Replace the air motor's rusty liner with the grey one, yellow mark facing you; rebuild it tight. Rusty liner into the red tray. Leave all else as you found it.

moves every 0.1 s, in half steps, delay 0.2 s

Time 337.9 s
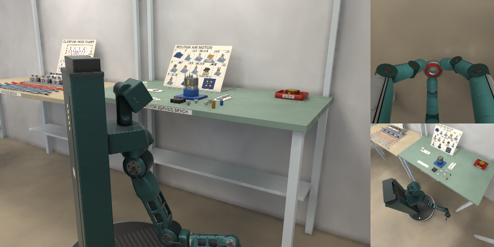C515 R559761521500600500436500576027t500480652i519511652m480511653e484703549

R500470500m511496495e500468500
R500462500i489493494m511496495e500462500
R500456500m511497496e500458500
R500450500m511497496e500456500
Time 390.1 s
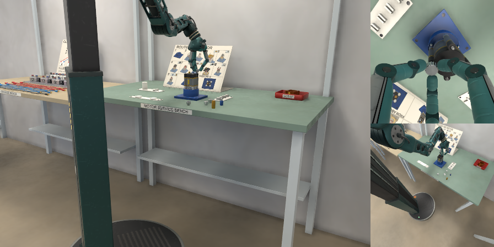C515 R516537673499600500401499513021t500481651i516509651m484509652e475484616

R501504497502374499500
R502500499502402499500t500497502i498499501m502499501
hold
R500500500500492500500t500498501i501501500m499500500
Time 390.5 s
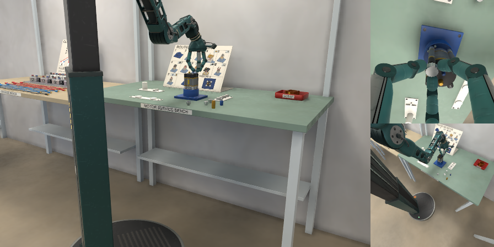C515 R517538672500600500427500432021t500481651i516509651m484509652e474494604

R500502500500506500500t500505498i495497497m506497497
R498502501500532500500t500510496i489494494m512493493
R499500498499578503500t500512495i485492492m515491491
R500500500501612502500
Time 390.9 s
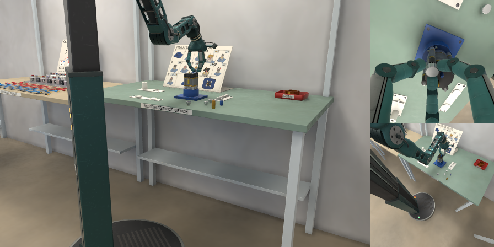C515 R517538673500600500433500425021t500479652i516509652m484509652e475494602

R501500502500624500500i488493493
R499498503499626498500
R501498502497628499500
R500498500498620501500
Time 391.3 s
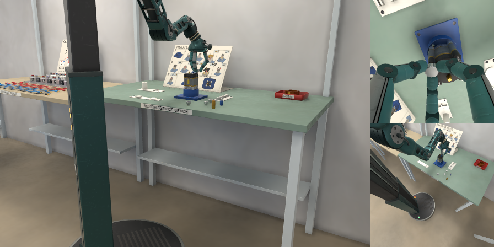C515 R516539672499600501402499483016t500483651i514508651m486508651e474490609

R500498500500604500500
R500498500500590500500t500508496m512493493
R500496500498562501500t500504498i494497497m506496497
R502494499498524501500t500499500i500500501m500500501
